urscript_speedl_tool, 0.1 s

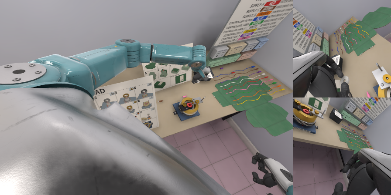R 449 511 -37, 0 100 0, 46 0 89, 16, tips 16 25 107, 17 69 107, 6 43 74. L 305 451 395, 0 100 0, -87 0 -50, 7, tips 18 -31 107, 18 -61 109, 6 -44 63. Base. Head 39 58. Camera 674, 0 85 53, 100 0 0

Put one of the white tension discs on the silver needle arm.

speedl(in_tool([0.000, 0.000, 0.000, 0.00, 0.00, 0.00]), a=5) # right
rq_move(213) # right
set_thumb([0.000, 0.000, 0.000]) # right
set_index([0.000, 0.000, 0.000]) # right
set_middle([0.000, 0.000, 0.000]) # right
speedl(in_tool([0.177, -0.019, 0.099, -0.03, -0.01, -0.91]), a=5) # left
rq_move(255) # left
set_thumb([0.000, 0.000, 0.000]) # left
set_index([0.000, 0.000, 0.000]) # left
set_middle([0.000, 0.000, 0.000]) # left
set_base([0.000, 0.000, 0.00])
set_head([0.00, 0.00])
